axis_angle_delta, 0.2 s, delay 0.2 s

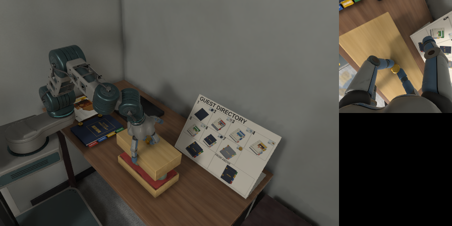R 429 -345 978, 39 11 -91, 27 -96 0, 17, tips 0 -18 156, 98 0 156, 0 17 157, -98 0 156. Base. Camera -27 -922 1651, 57 58 -59, 75 -66 7

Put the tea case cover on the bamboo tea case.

position: -0.1 0.3 -0.5; rotation: 0.01 0.03 1.00 2.2; gripper: 0.2; thumb: 0.0 1.9 -1.1; index: 0.0 0.0 0.0; middle: 0.0 -3.0 -1.9; ring: 0.0 0.0 0.0
base: 0.0 0.0 0.0
